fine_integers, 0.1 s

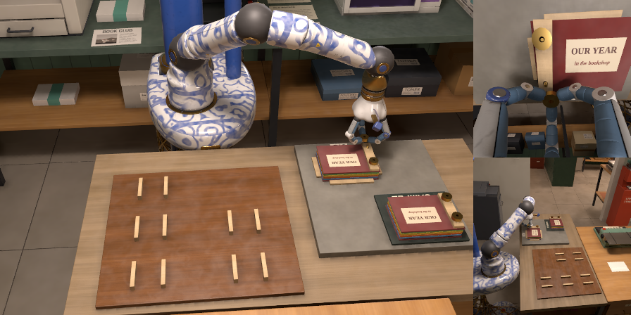R 348 456 74, 1 0 -100, -61 -79 -1, 20, tips 0 -20 132, 15 8 132, -15 8 132. Base. Camera 1400 -70 995, -74 12 -66, 16 99 0
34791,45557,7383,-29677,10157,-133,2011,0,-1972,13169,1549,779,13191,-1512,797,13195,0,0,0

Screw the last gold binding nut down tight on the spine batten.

35784,45895,7229,-29719,10175,-143,441,0,-1295,12779,650,276,12593,-645,330,12603,-8,-8,0
